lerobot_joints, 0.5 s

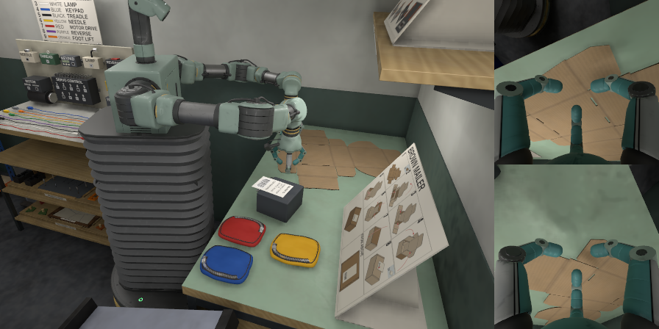R joints 92 22 -103 91 -110 83 138, 526 -54 45, 1 13 -99, 8 99 14, 46, tips 0 -31 133, 27 15 133, -27 16 133. L joints 79 42 -82 84 -125 103 90, 559 244 44, -1 -12 -99, 16 98 -12, 46, tips 0 31 133, 27 -16 133, -27 -16 133. Torso joints 310. Base. Camera 382 -1104 645, -1 87 -49, 100 1 1
{"right_j1.pos": 92.2, "right_j2.pos": 22.3, "right_j3.pos": -103.2, "right_j4.pos": 91.0, "right_j5.pos": -109.9, "right_j6.pos": 83.0, "right_j7.pos": 138.1, "right_grip.pos": 32, "right_thumb_x.pos": 0.0, "right_thumb_y.pos": -31.3, "right_thumb_z.pos": 132.8, "right_index_x.pos": 26.6, "right_index_y.pos": 15.5, "right_index_z.pos": 132.9, "right_middle_x.pos": -26.5, "right_middle_y.pos": 15.5, "right_middle_z.pos": 132.9, "left_j1.pos": 79.4, "left_j2.pos": 41.5, "left_j3.pos": -81.8, "left_j4.pos": 84.2, "left_j5.pos": -124.9, "left_j6.pos": 103.5, "left_j7.pos": 90.4, "left_grip.pos": 33, "left_thumb_x.pos": 0.0, "left_thumb_y.pos": 31.1, "left_thumb_z.pos": 132.5, "left_index_x.pos": 26.8, "left_index_y.pos": -15.8, "left_index_z.pos": 132.5, "left_middle_x.pos": -27.2, "left_middle_y.pos": -15.9, "left_middle_z.pos": 132.9, "t1.pos": 310.2, "forward.pos": 0.0, "left.pos": 0.0, "turn_left.pos": 0.0}

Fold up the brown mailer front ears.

{"right_j1.pos": 90.0, "right_j2.pos": 21.6, "right_j3.pos": -103.6, "right_j4.pos": 89.6, "right_j5.pos": -111.0, "right_j6.pos": 81.4, "right_j7.pos": 138.5, "right_grip.pos": 33, "right_thumb_x.pos": 0.0, "right_thumb_y.pos": -31.4, "right_thumb_z.pos": 132.7, "right_index_x.pos": 26.8, "right_index_y.pos": 15.7, "right_index_z.pos": 133.0, "right_middle_x.pos": -26.8, "right_middle_y.pos": 15.7, "right_middle_z.pos": 133.0, "left_j1.pos": 76.1, "left_j2.pos": 44.3, "left_j3.pos": -80.4, "left_j4.pos": 85.5, "left_j5.pos": -124.9, "left_j6.pos": 101.2, "left_j7.pos": 94.5, "left_grip.pos": 32, "left_thumb_x.pos": 0.0, "left_thumb_y.pos": 31.2, "left_thumb_z.pos": 132.5, "left_index_x.pos": 27.4, "left_index_y.pos": -16.0, "left_index_z.pos": 132.7, "left_middle_x.pos": -27.2, "left_middle_y.pos": -16.2, "left_middle_z.pos": 133.0, "t1.pos": 310.2, "forward.pos": 0.0, "left.pos": 0.0, "turn_left.pos": 0.0}
